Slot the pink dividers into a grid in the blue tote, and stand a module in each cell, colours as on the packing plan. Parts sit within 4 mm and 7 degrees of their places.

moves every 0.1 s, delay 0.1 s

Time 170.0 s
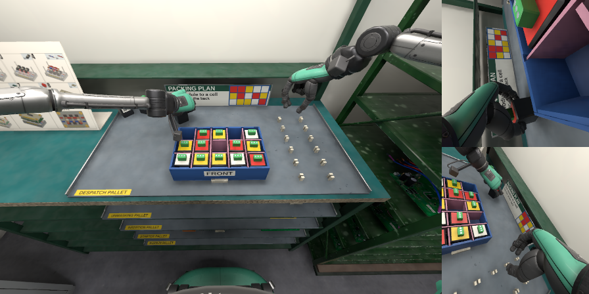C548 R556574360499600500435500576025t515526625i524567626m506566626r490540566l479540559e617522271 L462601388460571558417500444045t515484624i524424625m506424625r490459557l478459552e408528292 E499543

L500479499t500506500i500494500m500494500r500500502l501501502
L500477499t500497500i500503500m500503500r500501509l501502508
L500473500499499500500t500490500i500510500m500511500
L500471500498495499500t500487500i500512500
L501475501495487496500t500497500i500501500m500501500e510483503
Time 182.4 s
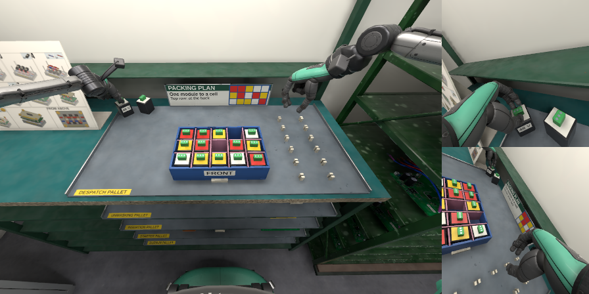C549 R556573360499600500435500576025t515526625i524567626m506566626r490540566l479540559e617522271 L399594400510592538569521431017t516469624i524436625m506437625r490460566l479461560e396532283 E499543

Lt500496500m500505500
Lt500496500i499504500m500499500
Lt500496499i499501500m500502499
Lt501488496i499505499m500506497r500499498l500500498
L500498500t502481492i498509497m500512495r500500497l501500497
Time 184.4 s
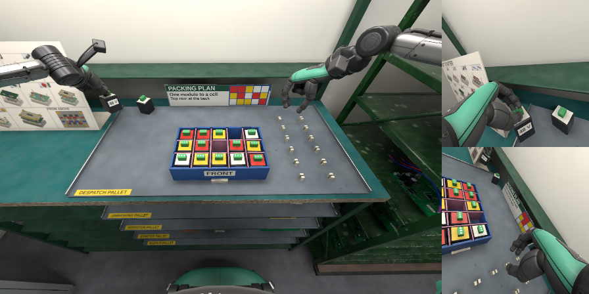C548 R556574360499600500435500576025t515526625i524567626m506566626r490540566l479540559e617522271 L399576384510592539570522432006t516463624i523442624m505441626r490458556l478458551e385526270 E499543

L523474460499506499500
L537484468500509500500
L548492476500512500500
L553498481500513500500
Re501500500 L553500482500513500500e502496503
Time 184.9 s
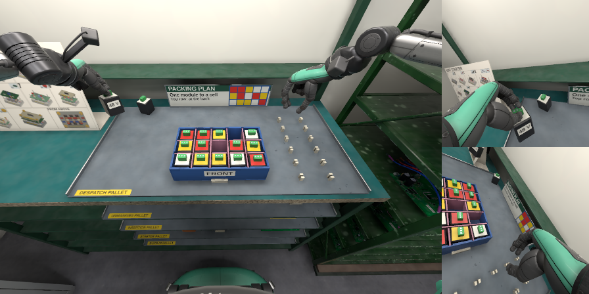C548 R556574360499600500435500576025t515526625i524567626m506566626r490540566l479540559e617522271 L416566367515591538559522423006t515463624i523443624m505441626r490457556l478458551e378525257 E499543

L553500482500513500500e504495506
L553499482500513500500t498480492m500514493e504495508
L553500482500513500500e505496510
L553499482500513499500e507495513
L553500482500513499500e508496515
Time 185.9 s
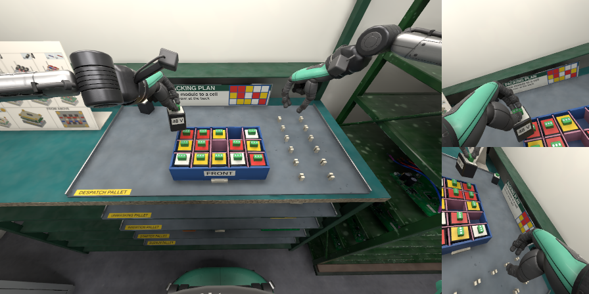C548 R556573360499600500435500576025t515526625i524567626m506566626r490540566l479540559e617523271 L472567348531591528519523405006t514463624i523443624m504441626r490457556l478458551e386520270 E499543

L552500483500513500500
L550501484500512500500t498480492i500505498m501514492e523494524
L541511487500510499500e520498521
L529519490501507499500
L515522494500504500500
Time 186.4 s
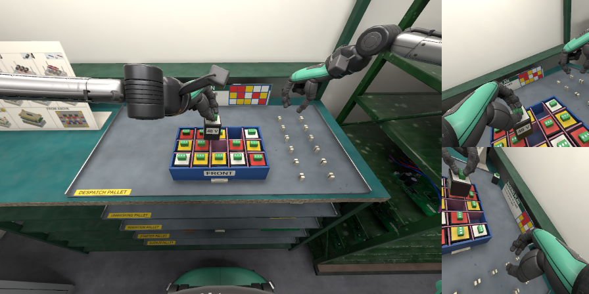C549 R556573360499600500435500576025t515526625i524567626m506566626r490540566l479540559e617522271 L497569340537591521499523403006t514463624i523443624m506441626r490457556l478458551e396517282 E499543

L505519498
L500511500
hold
Li499503499
hold
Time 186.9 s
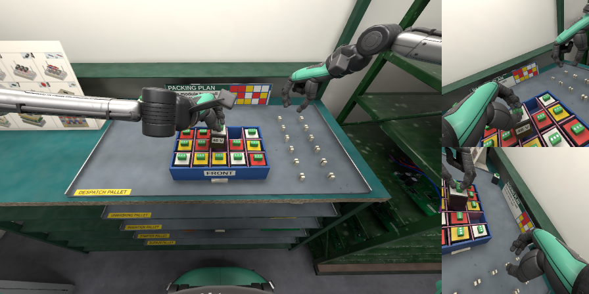C549 R556573360499600500435500576025t515526625i524567626m506566626r490540566l479540559e617522271 L500576339537591520496523403006t514463624i524444624m506440626r490457556l478458551e399521285 E499543

hold
L499491500
L499483500
L500478501
L500480506e500489498
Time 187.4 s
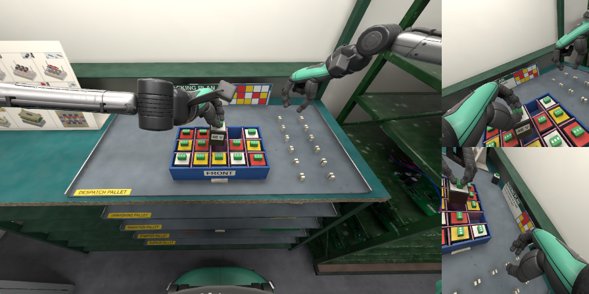C549 R556573360499600500435500576025t515526625i524567626m506566626r490540566l479540559e617522271 L500572339537591520496523403006t514463624i523443624m506440626r490457556l478458551e399520284 E499543

L499487525e504492502
L498494544e509498507
L497500555e513502511
L497500556e516500512
L497500555e520501514
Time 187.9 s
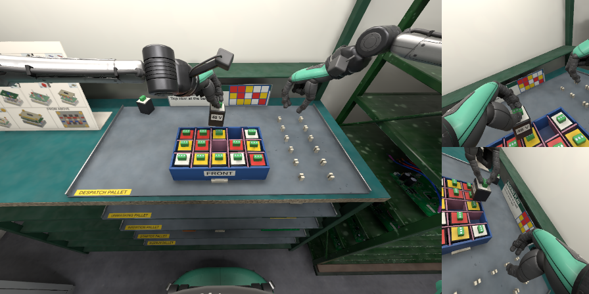C548 R556574360499600500435500576025t515526625i524567626m506566626r490540566l479540559e617522271 L499568358537591520496523403006t514463624i523443624m506440626r490457556l478458551e402518287 E499543

L498502552t500480492m499516492e521502514
L498517543e518511513
L498532531e515519512
L499539517e509521508
L499538505e505520505
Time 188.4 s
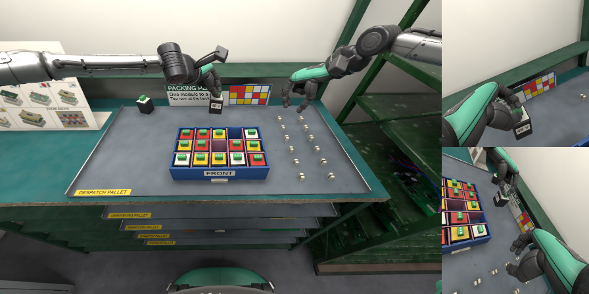C549 R556573360499600500435500576025t515526625i524567626m506566626r490540566l479540559e617522271 L498577380537591520496523403006t514463624i523443624m507441626r490457556l478458551e412521294 E499543

L500531500e503517503
L500522499e502514502
L500512499501500500500e501507501
hold
hold
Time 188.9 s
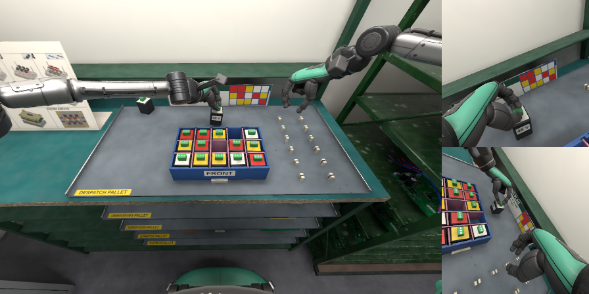C548 R556574360499600500435500576025t515526625i524567626m506566626r490540566l479540559e617522271 L498589380537590521496524403006t514463624i523443624m507441626r490457556l478458551e414529296 E499543

hold
hold
L500490496t500480492i500502500
L500482492
L500474481
L500472470
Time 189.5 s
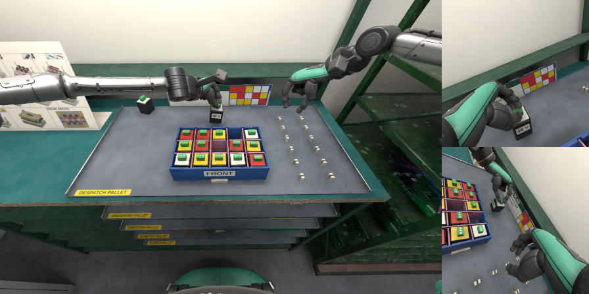C548 R556574360499600500435500576025t515526625i524567626m506566626r490540566l479540559e617522271 L498585378537590521496524403006t514463624i524444624m507441626r490457556l478458551e413528295 E499543

L500469463e481484487
L501469460500500499500e482483486
L501474456500501498500e480487484
L502480454500501496500t500480492m499517491e480495484
L502490452501501494500e480502484
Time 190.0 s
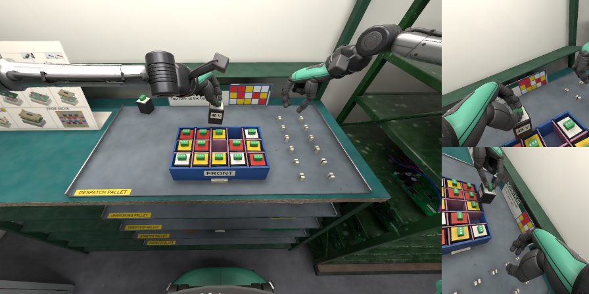C549 R556573360499600500435500576025t515526625i524567626m506566626r490540566l479540559e617522271 L498570358539589522497525403006t514463624i524444624m507441626r490457556l478458551e403520288 E499543

L502498454501501493500e481508485
L502510463501501494500e487512490
L501518475500501496500
L501520487500501498500
L501517495
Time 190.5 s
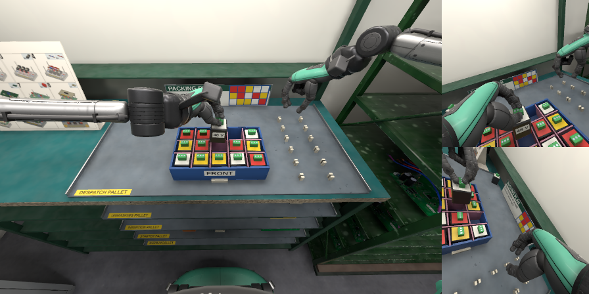C548 R556573360499600500435500576025t515526625i524567626m506566626r490540566l479540559e617522271 L500573340548585523498527404006t515464624i524444624m510441625r490457556l478458551e395525282 E499543

L500509498i499500500m495517491
L500502499
hold
Lt500479492i500502499m500515492
L500500500t500480492i500504499m502513493
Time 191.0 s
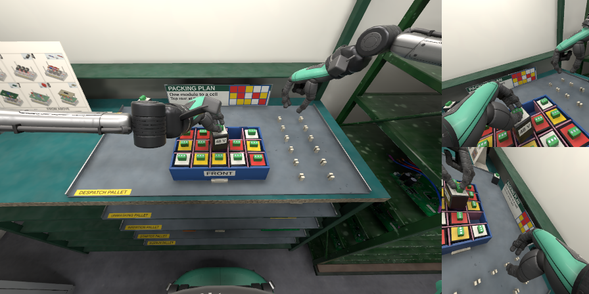C548 R556573360499600500435500576025t515526625i524567626m506566626r490540566l479540559e617522271 L500577339548585523498527404006t515463624i523442625m503442625r490457556l478458551e395528282 E499543

hold
hold
Lt497480492i499503499m499515492
L500497499
L500491499
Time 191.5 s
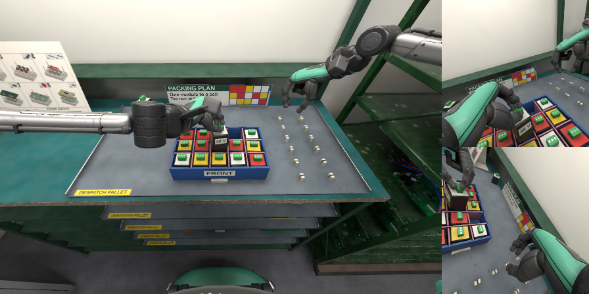C548 R556573360499600500435500576025t515526625i524567626m506566626r490540566l479540559e617522271 L500577339548585523498527404006t517463624i524442625m506442625r490457556l478458551e395528282 E499543

L500484500
L499479502e498487497
L499479507e499487498
L498486525e505490503
L498495544e510496509
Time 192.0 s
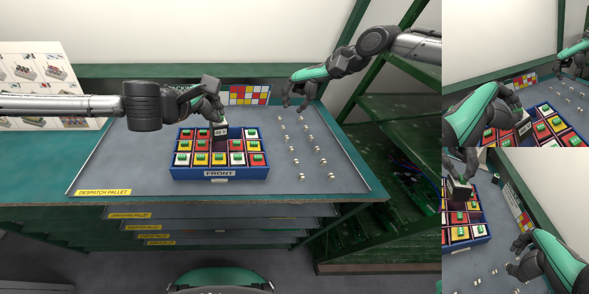C548 R556573360499600500435500576025t515526625i524567626m506566626r490540566l479540559e617522271 L500569341548585523498527404006t516463624i524442625m505442625r490457556l478458551e394524281 E499543

L497499554t496481492e513498512
L497501556e518498515
L498499556e519498515
L498502553e522499516
L498516543
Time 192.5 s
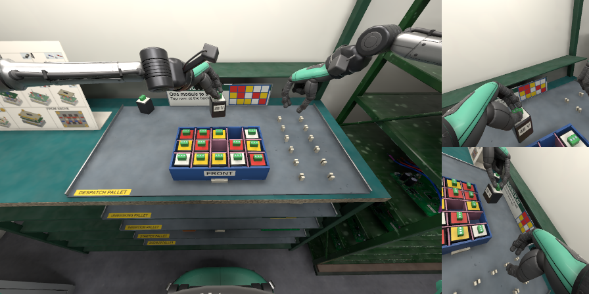C549 R556573360499600500435500576025t515526625i524567626m506566626r490540566l479540559e617522271 L498568369548585522497527404006t516463624i524442625m505442625r490457556l478458551e402522287 E499543

L498531531
L499539516
L499538506
L499531500
L500522499t495481492m500514493
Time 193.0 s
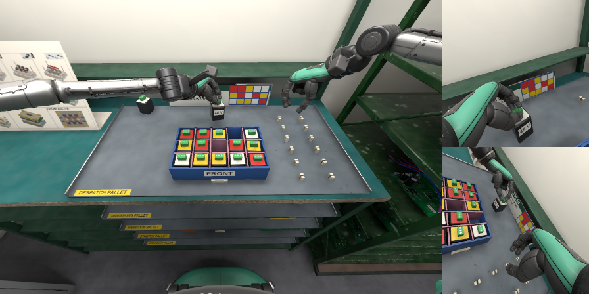C549 R556573360499600500435500576025t515526625i524567626m506566626r490540566l479540559e617522271 L498585380548585522498527404006t516463624i524442625m505442625r490457556l478458551e410530293 E499543

L501511499e502506501
Le502500501
hold
hold
hold
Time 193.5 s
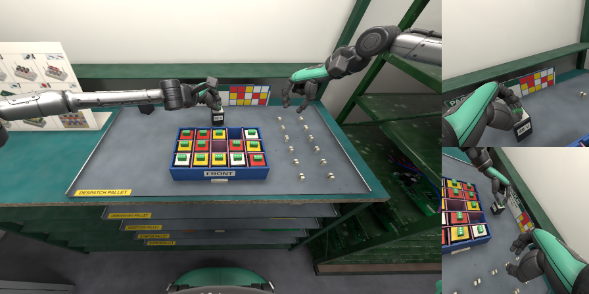C548 R556574360499600500435500576025t515526625i524567626m506566626r490540566l479540559e617522271 L498589380548585523498527404006t515463624i524443625m505441625r490457556l478458551e410534294 E499543

L499491496
L500482491
L500474481
L500471470e483484489
L500469463e482483487
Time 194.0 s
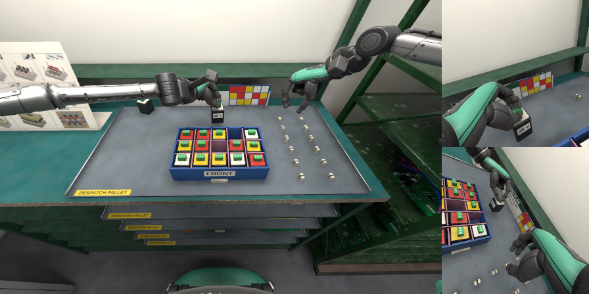C548 R556574360499600500435500576025t515526625i524567626m506566626r490540566l479540559e617522271 L498582375548585523498527404006t514463624i524443625m505441625r490457556l478458551e407531292 E499543

L501470460500501499500e481486485
L502473457501504499500e480490483
L502481454501507499500e479492481
L502489453502510498500e477499479
L502498454502512497500e479503479
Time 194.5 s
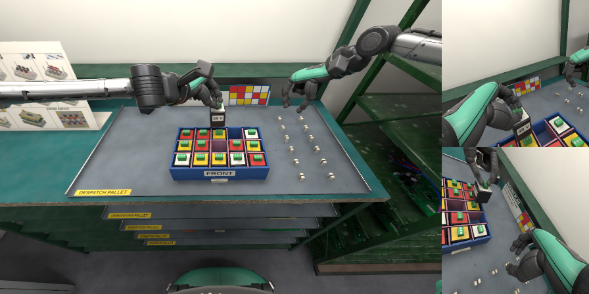C548 R556574360499600500435500576025t515526625i524567626m506566626r490540566l479540559e617523271 L499569353551583522492529405006t514463624i524443625m505441625r490457556l478458551e397525284 E499543

L502510463502511497500
L502516475502508498500
L501521487500505499500
L500517495
L500510499
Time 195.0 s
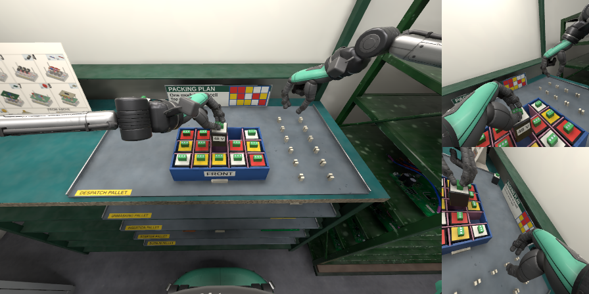C548 R556574361499600500435500576025t515526625i524567626m506566626r490540566l479540559e617523271 L500576339556581516480532408006t514463624i524443625m505441625r490457556l478458551e390530277 E499543

hold
hold
hold
hold
L500503500500498499500
L500506499500496499500
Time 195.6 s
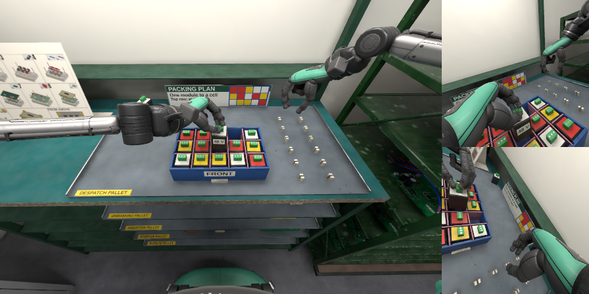C548 R556574361499600500435500576025t515526625i524567626m506566626r490540566l479540559e617523271 L500577339556581516480532407006t514463624i524443625m505441625r490457556l478458551e390532277 E499543

L500509499
L500511499
L500518500
L500523500
L500524500e504512503
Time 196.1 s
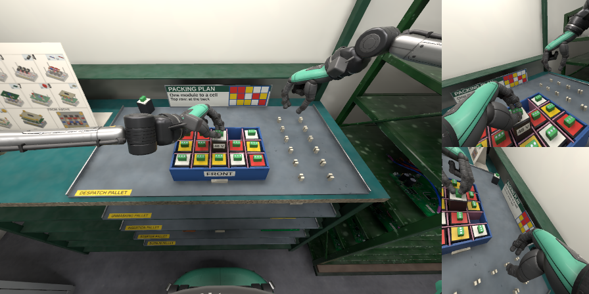C548 R556574361499600500435500576025t515526625i524567626m506566626r490540566l479540559e617523271 L500583339556581518483532407006t514463624i524443625m505441625r490457556l478458551e390536277 E499543

L501522500
L501516500
L500511500
hold
L499502500
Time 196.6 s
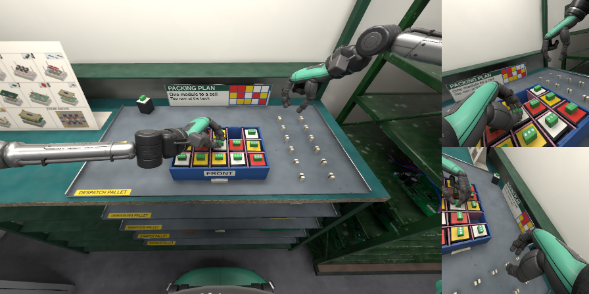C548 R556573360499600500435500576025t515526625i524567626m506566626r490540566l479540559e617522271 L500593339556581518483532407006t514463624i524443625m505441625r490457556l478458551e391542278 E499543

hold
hold
L500501500t496483493m500514493
L500500500499499500500t498492497i500501499m500506497
Lt500501500i500499500m499500500
L500499500500500500500m500499500
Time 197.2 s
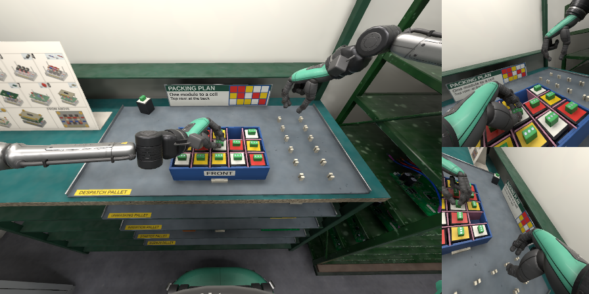C548 R556573360499600500435500576025t515526625i524567626m506566626r490540566l479540559e617522271 L500593339556581518484532407006t514463624i524443625m506441625r490457556l478458551e391542278 E499543

L500492500t500502500i500498500m500499500
L500484499t499502500i500497500m500498500
L500478499t500503499i500495500m500497499
L498476501500499500500t500503500m500497500r500502504l500501501
L491474505499496500500t500508500i500492501m501493500l501502505e496481497
